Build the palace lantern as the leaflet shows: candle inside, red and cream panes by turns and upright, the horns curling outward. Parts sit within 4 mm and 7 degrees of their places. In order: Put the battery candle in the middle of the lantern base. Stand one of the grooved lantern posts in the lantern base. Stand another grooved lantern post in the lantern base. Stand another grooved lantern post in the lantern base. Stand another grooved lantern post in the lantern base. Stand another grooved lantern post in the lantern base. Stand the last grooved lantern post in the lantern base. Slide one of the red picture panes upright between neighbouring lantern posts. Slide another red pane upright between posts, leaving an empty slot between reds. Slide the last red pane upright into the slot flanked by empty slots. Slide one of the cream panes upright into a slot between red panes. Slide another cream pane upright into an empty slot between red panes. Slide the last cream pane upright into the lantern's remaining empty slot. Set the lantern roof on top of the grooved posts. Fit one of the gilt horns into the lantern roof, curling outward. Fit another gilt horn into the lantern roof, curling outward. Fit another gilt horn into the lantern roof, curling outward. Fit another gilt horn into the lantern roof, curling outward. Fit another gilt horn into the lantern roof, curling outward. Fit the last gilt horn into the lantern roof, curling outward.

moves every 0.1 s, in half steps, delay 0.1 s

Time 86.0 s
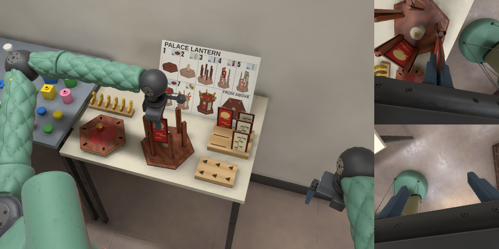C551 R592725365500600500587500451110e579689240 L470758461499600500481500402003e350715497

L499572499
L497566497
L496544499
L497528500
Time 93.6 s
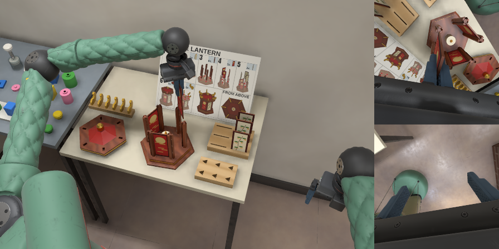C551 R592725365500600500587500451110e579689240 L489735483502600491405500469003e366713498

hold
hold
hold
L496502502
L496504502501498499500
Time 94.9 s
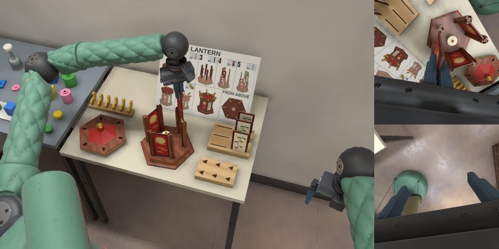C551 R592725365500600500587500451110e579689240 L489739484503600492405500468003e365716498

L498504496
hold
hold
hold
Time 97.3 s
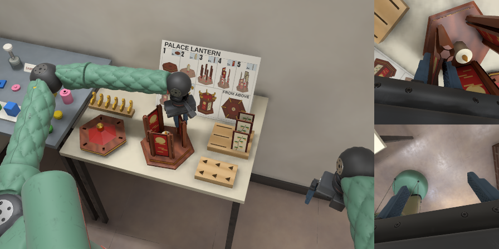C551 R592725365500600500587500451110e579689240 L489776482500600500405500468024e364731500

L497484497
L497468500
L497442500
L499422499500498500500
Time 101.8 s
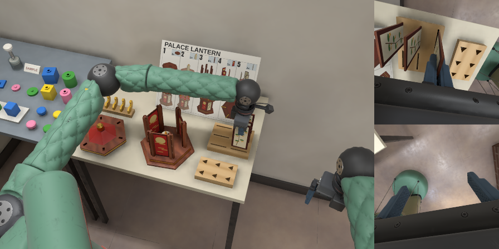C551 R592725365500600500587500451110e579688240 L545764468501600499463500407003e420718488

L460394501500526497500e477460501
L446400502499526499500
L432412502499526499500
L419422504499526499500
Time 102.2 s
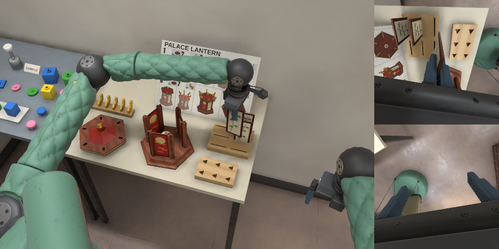C551 R592724365500600500587500451110e579688240 L536746468503600499447500415003e411710490

L407434506499526499500e430484517
L400446505499524499500e424488517
L393454504497522500500e417500519
L393460504497522500500e417502516
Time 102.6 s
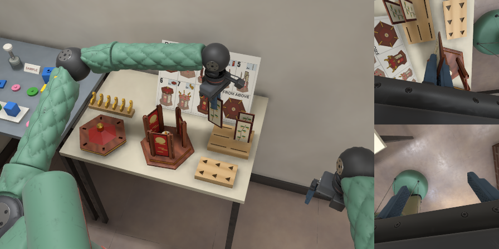C551 R592724365500600500587500451110e579689240 L515734469504600497433501426003e392707494

L393464507497522500500
L391464505499522499500
L390466504497522500500e408488502
L388466506499520501500e401468492
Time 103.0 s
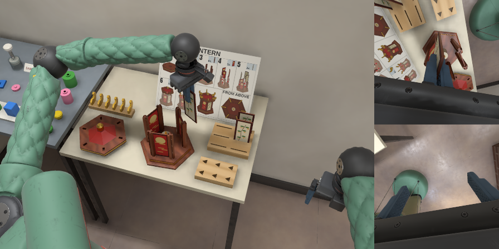C551 R592725365500600500587500451110e579689240 L492727471504600496422500438003e371706496

L391468505497520500500e403484492
L388476506497522500500e405510496
L390494507497526500500e409528498
L396512507497530500500e412538498
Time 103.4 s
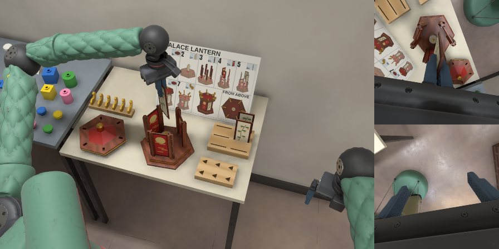C551 R592725365500600500587500451110e579689240 L467723472504600493411500454003e348705494

L422538504497530500500
L453554500497526500500
L482550499497516500500
L493538499
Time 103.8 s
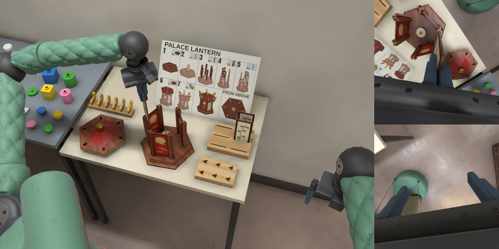C551 R592725365500600500587500451110e580689240 L458733473503600491405500469003e338714494

L497516500
L496504499
hold
hold
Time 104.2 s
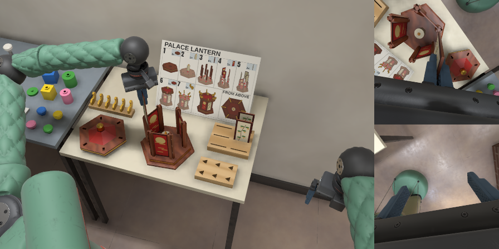C551 R592724365500600500587500451110e580689240 L458734473503600491405500469003e337716495

hold
L499502499
L499506499503500500500
L497506500
L497504500
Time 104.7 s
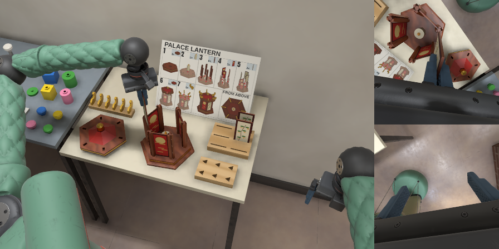C551 R592725365500600500587500451110e580689240 L458736473502600492405500469003e337716495

L497506500
L496508502501500501500
L494510503
L497508503e501502501
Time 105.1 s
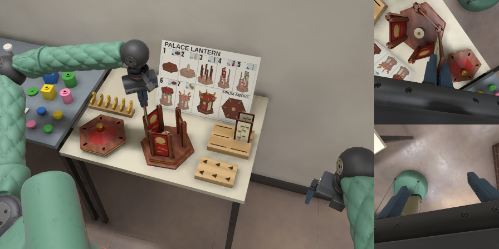C551 R592725365500600500587500451110e579689240 L458738473502600493405499469003e337717495

L497508500
L497506497
L497506497
hold
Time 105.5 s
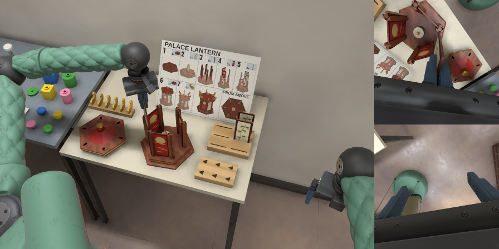C551 R592725365500600500587500451110e580689240 L458740473502600493405499469003e336717495

hold
hold
L498504496507498501500
L498514493511498502500
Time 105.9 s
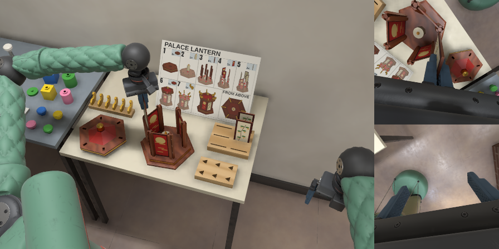C551 R592725365500600500587500451110e580689240 L458741473501600495405500468003e337717495

L498530490511500502500
L498546490509500503500
L498564496506500503500
L499578499e502534507
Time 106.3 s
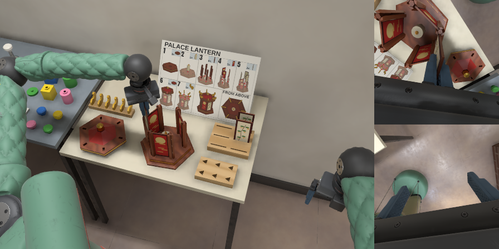C551 R592725365500600500587500451110e580689240 L458750471499600501405500468003e338720496

L497584500e497538506
L496582499e497542506
L497574497e500542506
L497560497e502532504
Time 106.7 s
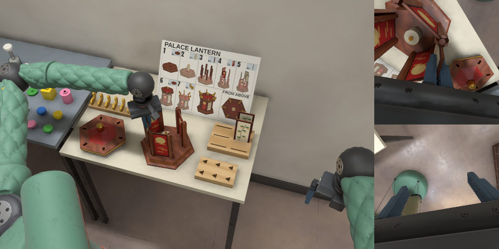C551 R592724365500600500587500451110e580689240 L458768471499600501405500468003e336728496

L499546499
L497528500
L497512500
hold
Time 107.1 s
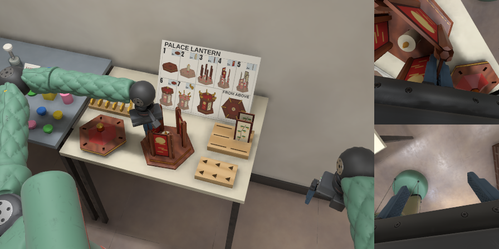C551 R592724365500600500587500451110e580689240 L459775471500600501405500468003e336731497

hold
L497500500500500500521
hold
hold
hold
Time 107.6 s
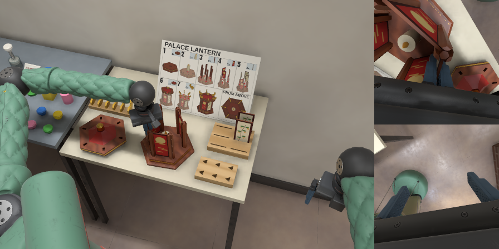C551 R592725365500600500587500451110e580689240 L458776471500600501405500468023e336732497

L497494497
L497482497
L499466499
L499438499500498500500
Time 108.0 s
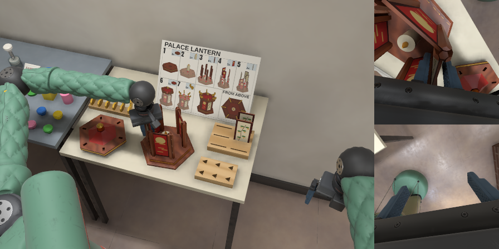C551 R592725365500600500587500451110e580689240 L458774471500600501405500468024e336730497

L500414500500494500500e515458498
L514402499500484500500e530450500
L535406500500472500500e551450504
L567438505500466500500e580460508
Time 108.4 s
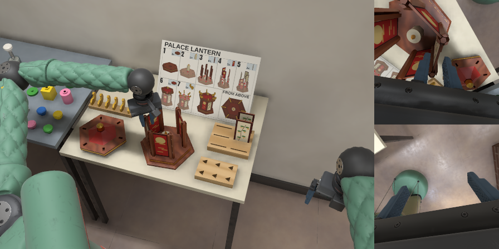C551 R592724365500600500587500451110e580689240 L462753471499600501410500457024e341720496

L594478508500466500500e601478512
L606504509500468500500e612492511
L608514507499470499500e611496507
L608516507500470497500
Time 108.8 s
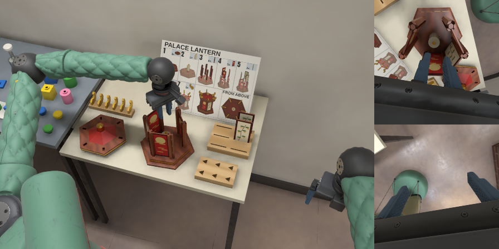C551 R592725365500600500587500451110e580689241 L481752473499600500421499439024e363716498

L608516507501470499500
L609518509501472499500
L612518509501472499500e613504490
L609516509500472497500e610502485
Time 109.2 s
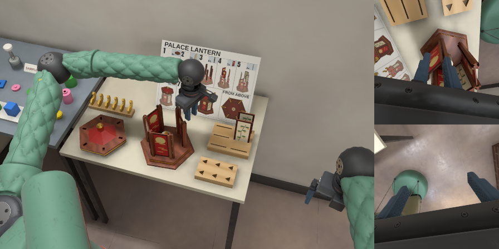C551 R592725365500600500587500451110e579689240 L508756475499600500438499422024e385716497

L611516507500470497500e611506480
L609516509501472499500e612510476
L609516509501472499500e615508470
L606518509501472499500
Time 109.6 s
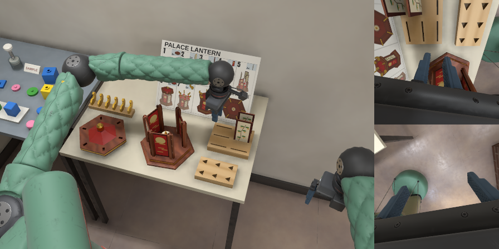C551 R592724365500600500587500451110e579688240 L530760477499600499454499411024e408715492

L597516508501474499500
L574510506501480496500
L545506504501488496500
L519502504501494499500
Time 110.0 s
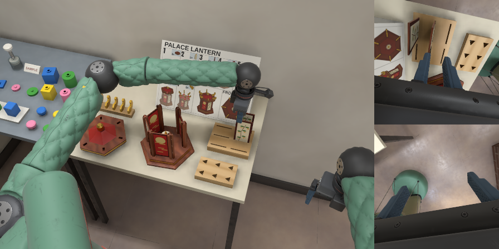C551 R592725365500600500587500451110e579688240 L548763478499600499469499405024e422717487

L504498501
hold
hold
L499514504
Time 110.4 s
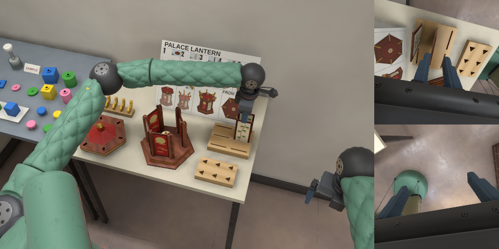C551 R592724365500600500587500451110e579688240 L550764478500600500471500404024e424718486

L500534508500500497500e511522500
L500562506e509536503
L499576501e511546502
L497568497e513544501
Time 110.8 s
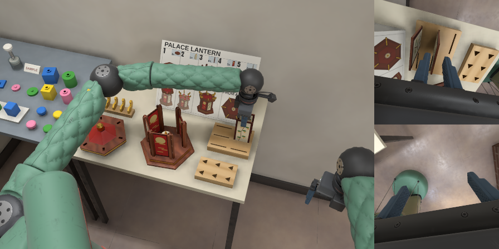C551 R592725365500600500587500451110e579688240 L551775480500600499471500404024e423723488

L496544499
L497518497
hold
hold
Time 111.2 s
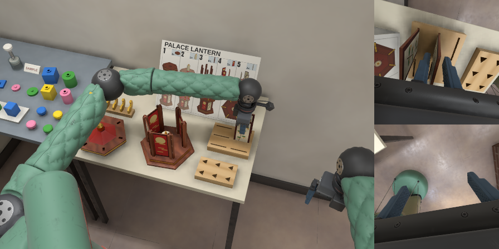C551 R592725365500600500587500451110e579689240 L550782479501600500471500404024e423727488

L497496500500502500476
hold
hold
hold
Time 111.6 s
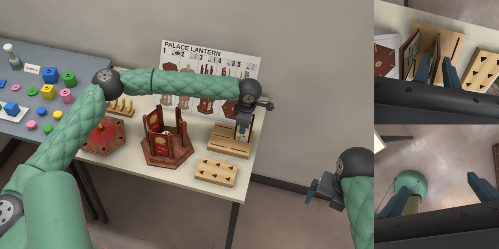C551 R592725365500600500587500451110e579688240 L550782480500600500470500405003e423727488

hold
hold
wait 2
L497482500
L497464500
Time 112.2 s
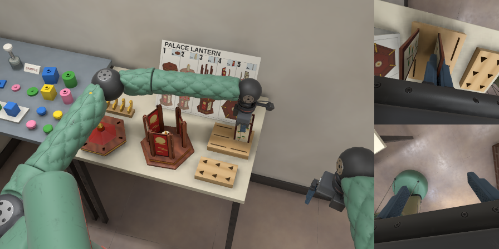C551 R592725365500600500587500451110e579688240 L550781480500600500470500405003e423726488

L496440499501498499500
L493422499e508466491
L480404501500498497500e497456494
L465394506499496499500e479456499
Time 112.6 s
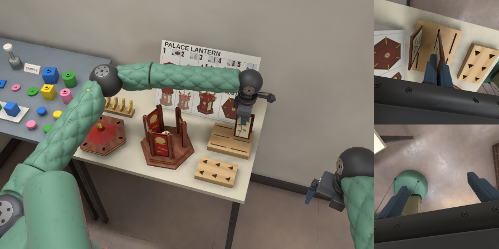C551 R592725365500600500587500451110e579688240 L549766480501600500471501404003e421718488

L442400509499496499500e461462507
L428412513500496497500e447468513
L414424513500496497500e433472517
L404432515499498499500e426480518
